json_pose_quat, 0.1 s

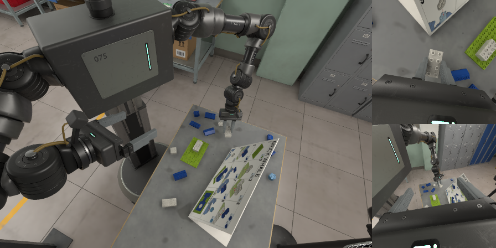R 337 -80 1329, -19 93 -31, 94 26 22, 110. L 323 392 863, 35 -26 -90, -60 -80 0, 30. Base. Camera 620 -146 1715, -45 36 -82, 60 80 3
{"right": {"position": [0.337, -0.080, 1.329], "rotation": [0.406, -0.436, -0.683, -0.422], "gripper": 0.110}, "left": {"position": [0.323, 0.392, 0.863], "rotation": [0.070, 0.924, -0.309, 0.213], "gripper": 0.030}, "base": [0.000, 0.000, 0.000]}

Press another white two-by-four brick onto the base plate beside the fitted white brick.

{"right": {"position": [0.338, -0.080, 1.328]}, "left": {"position": [0.324, 0.338, 0.868], "rotation": [0.082, 0.907, -0.357, 0.209], "gripper": 0.001}}
